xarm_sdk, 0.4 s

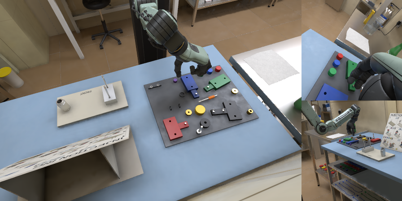R 479 291 109, 0 0 -100, -36 93 0, 63, tips 19 15 148, 31 97 150, 8 98 150, -13 48 79. Base. Camera 936 246 600, -51 -14 -85, -20 98 -4
arm.set_servo_cartesian([479.4, 291.2, 108.6, -179.9, -0.3, -159.1])
arm.set_gripper_position(468)
arm.move_thumb(19.0, 14.9, 148.2)
arm.move_index(31.1, 97.0, 149.9)
arm.move_middle(8.1, 97.8, 150.0)
arm.move_ring(-13.2, 48.5, 79.3)
base.move(0.0, 0.0, 0.0)

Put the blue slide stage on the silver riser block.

arm.set_servo_cartesian([470.6, 311.9, 87.6, -180.3, 0.2, -151.1])
arm.set_gripper_position(470)
arm.move_thumb(19.1, 14.6, 148.2)
arm.move_index(31.1, 97.1, 149.9)
arm.move_middle(8.1, 97.9, 150.0)
arm.move_ring(-13.2, 48.5, 79.4)
